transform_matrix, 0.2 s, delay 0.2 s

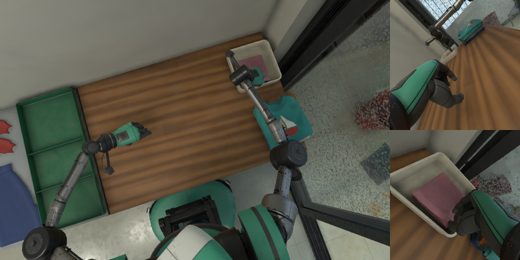R 589 -437 58, -2 9 -100, 16 -98 -9, 10, tips 15 29 124, 15 65 125, 7 43 74, -10 40 66, -21 39 60. L 498 61 94, 9 -40 -91, -5 91 -41, 21, tips 15 -21 125, 15 -72 125, 6 -43 75, -10 -40 66, -22 -39 60. Base. Camera 284 -84 1164, 16 -6 -99, -32 -95 0
right matrix: 0.987 0.160 -0.024 0.589 0.161 -0.983 0.091 -0.437 -0.009 -0.094 -0.996 0.058; gripper: 0.010; thumb: 0.015 0.029 0.124; index: 0.015 0.065 0.125; middle: 0.007 0.043 0.074; ring: -0.010 0.040 0.066; little: -0.021 0.039 0.060
left matrix: -0.995 -0.045 0.086 0.498 -0.076 0.913 -0.401 0.061 -0.060 -0.405 -0.912 0.094; gripper: 0.021; thumb: 0.015 -0.021 0.125; index: 0.015 -0.072 0.125; middle: 0.006 -0.043 0.075; ring: -0.010 -0.040 0.066; little: -0.022 -0.039 0.060
base: 0.000 0.000 0.000

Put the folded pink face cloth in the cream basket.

right matrix: 0.987 0.160 -0.020 0.590 0.161 -0.984 0.077 -0.438 -0.007 -0.079 -0.997 0.053; gripper: 0.013; thumb: 0.015 0.027 0.124; index: 0.015 0.067 0.125; ring: -0.010 0.040 0.065
left gripper: 0.022; little: -0.021 -0.039 0.059
